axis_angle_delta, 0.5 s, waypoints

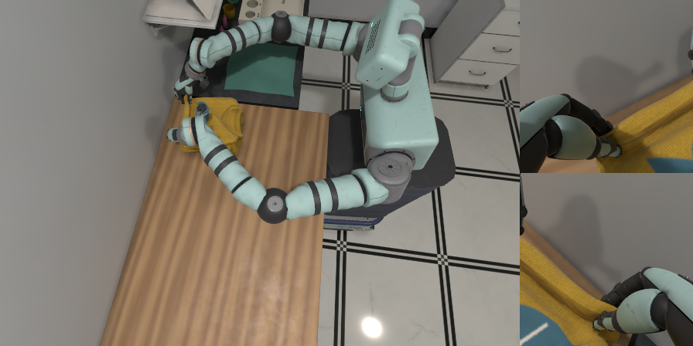R 730 -72 94, -9 20 -98, 100 5 -8, 2, tips 11 40 104, 18 53 106, 2 56 105. L 724 69 94, -6 -35 -94, -100 -5 8, 3, tips 13 -39 105, 19 -54 107, 3 -54 105. Base. Camera 442 491 901, 2 -36 -93, -100 -6 0

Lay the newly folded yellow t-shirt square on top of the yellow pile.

right position: 0.9 -0.1 -0.2; rotation: -0.09 0.83 0.55 1.7; gripper: 0.0; thumb: 0.7 3.9 -2.7; index: -0.2 -3.0 -1.7; middle: 0.1 -1.4 -0.6
left position: 0.8 -0.1 -0.1; rotation: -0.09 0.91 0.41 1.7; gripper: 0.0; thumb: 0.7 -4.1 -2.8; index: -0.3 3.3 -1.7; middle: 0.0 1.1 -0.5
base: 0.0 0.0 0.0
